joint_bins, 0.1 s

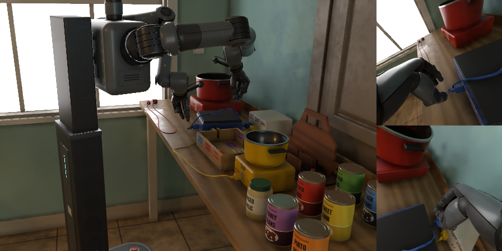R joints 91 41 -95 74 -94 52 -138, 625 -14 162, -18 -5 -98, 95 24 -18, 0, tips 15 43 117, 24 48 123, 6 47 122, -14 43 56. L joints 101 26 -117 129 73 -87 -156, 391 47 86, 22 -8 -97, -27 -96 2, 28, tips 17 -24 124, 26 -69 124, 6 -70 125, -13 -40 67. Torso joints 710. Base. Camera -494 -1335 574, 52 80 -31, 84 -54 1

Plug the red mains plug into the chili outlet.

128 128 128 128 128 128 128 0 127 122 130 128 131 130 128 131 130 128 129 127 128 128 128 129 128 128 128 76 128 128 128 128 128 128 128 128 128 128 128 128 128 128 128 128
